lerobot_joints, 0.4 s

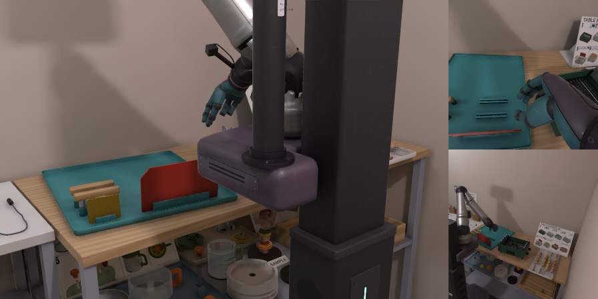R joints -41 38 -74 141 114 54 -77, 419 -49 216, 19 44 -88, 87 -49 -6, 20, tips 15 29 125, 23 64 125, 6 64 126, -10 40 66, -22 39 59. Torso joints 758. Base. Camera -650 665 520, 78 -56 -29, -59 -81 -1
{"j1.pos": -40.8, "j2.pos": 37.8, "j3.pos": -73.5, "j4.pos": 140.6, "j5.pos": 114.4, "j6.pos": 53.9, "j7.pos": -77.2, "grip.pos": 20, "thumb_x.pos": 14.9, "thumb_y.pos": 29.5, "thumb_z.pos": 124.5, "index_x.pos": 23.4, "index_y.pos": 64.3, "index_z.pos": 125.2, "middle_x.pos": 5.9, "middle_y.pos": 64.0, "middle_z.pos": 125.5, "ring_x.pos": -10.1, "ring_y.pos": 40.3, "ring_z.pos": 65.9, "little_x.pos": -21.7, "little_y.pos": 39.4, "little_z.pos": 59.5, "t1.pos": 757.7, "forward.pos": 0.0, "left.pos": 0.0, "turn_left.pos": 0.0}

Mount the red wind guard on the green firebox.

{"j1.pos": -40.8, "j2.pos": 44.3, "j3.pos": -62.9, "j4.pos": 145.6, "j5.pos": 127.8, "j6.pos": 70.1, "j7.pos": -97.0, "grip.pos": 20, "thumb_x.pos": 14.9, "thumb_y.pos": 30.0, "thumb_z.pos": 124.7, "index_x.pos": 23.4, "index_y.pos": 63.9, "index_z.pos": 125.9, "middle_x.pos": 5.8, "middle_y.pos": 64.0, "middle_z.pos": 125.5, "ring_x.pos": -10.1, "ring_y.pos": 40.4, "ring_z.pos": 66.0, "little_x.pos": -21.5, "little_y.pos": 39.4, "little_z.pos": 59.5, "t1.pos": 757.1, "forward.pos": 0.0, "left.pos": 0.0, "turn_left.pos": 0.0}
